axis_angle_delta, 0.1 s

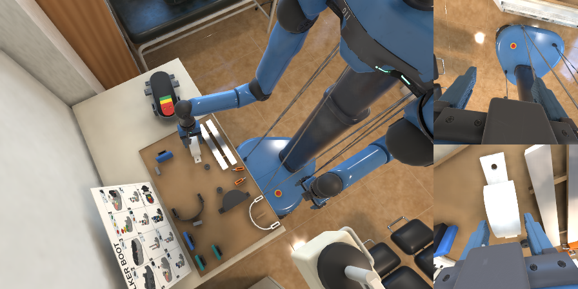R 453 -235 50, 6 26 -96, -97 25 0, 60. L 166 216 104, 0 0 -100, 0 -100 0, 94. Base. Camera 546 169 1121, -16 -30 -94, -87 50 -1

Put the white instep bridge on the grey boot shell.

right position: 0.0 0.0 -0.3; rotation: -0.55 -0.78 -0.29 0.2
left position: 0.0 0.0 0.0
base: 0.0 0.0 0.0
